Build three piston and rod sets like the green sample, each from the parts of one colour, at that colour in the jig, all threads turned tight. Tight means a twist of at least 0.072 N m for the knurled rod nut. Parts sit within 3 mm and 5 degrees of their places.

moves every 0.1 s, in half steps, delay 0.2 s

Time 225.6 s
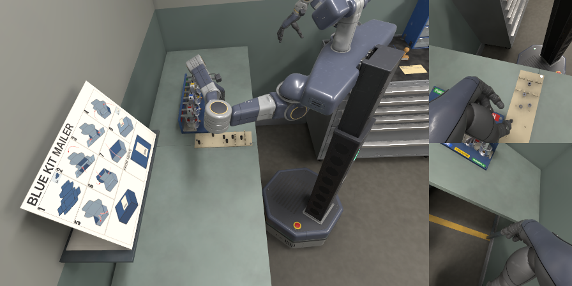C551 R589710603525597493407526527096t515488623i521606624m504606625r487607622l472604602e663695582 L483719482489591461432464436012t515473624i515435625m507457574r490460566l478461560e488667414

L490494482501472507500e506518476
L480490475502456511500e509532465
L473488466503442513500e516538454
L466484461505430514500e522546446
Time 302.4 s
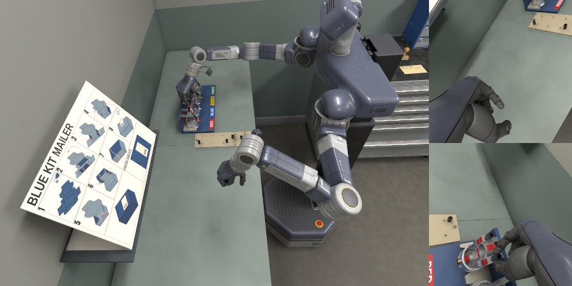C551 R447731509500600500429500430000t510536624i519557626m507545572r491541565l479540557e531699562 L500710375524597489587474457012t515473624i515435625m507457574r490460566l478461560e573687339

Rt502499500i499502500
Rt502496500i499505500
Rt501495500
Rt496497500i503503500
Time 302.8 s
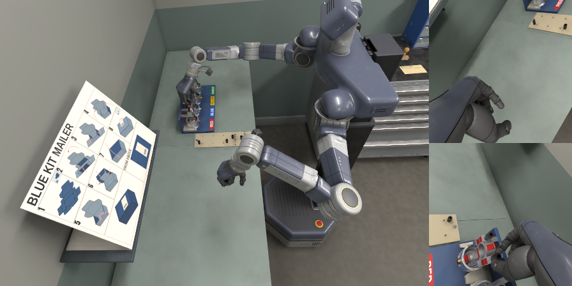C551 R447731509500600500429500430002t515534625i516559626m507545572r491541565l479540557e531699562 L500710375524597489587474457012t515473624i515435625m507457574r490460566l478461560e573687339

Rt491501500i509499500
Rt488505500i511496500
Rt491507499i509494499
Rt497507499i503494499
